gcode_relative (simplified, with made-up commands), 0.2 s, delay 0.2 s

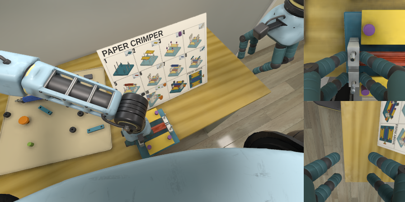R 323 -343 305, 0 0 -100, 97 24 0, 40, tips 19 -28 131, 19 28 131, -19 28 131, -19 -28 132. L 250 4 72, -1 2 -100, 21 -98 -2, 13, tips 19 13 130, 19 -16 131, -19 -15 130, -19 14 131. Base. Head -13 63. Camera 114 -16 604, 44 -10 -89, -22 -98 0

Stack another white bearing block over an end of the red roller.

T1 G91 G1 X0.0 Y0.0 Z0.0 A0.0 B0.0 C0.0 S39.6
T2 G91 G1 X0.0 Y0.0 Z0.0 A0.0 B0.0 C0.0 S19.9
T2 M100 (thumb) 0.0 2.4 0.1
T2 M100 (ring) 0.0 2.3 0.1
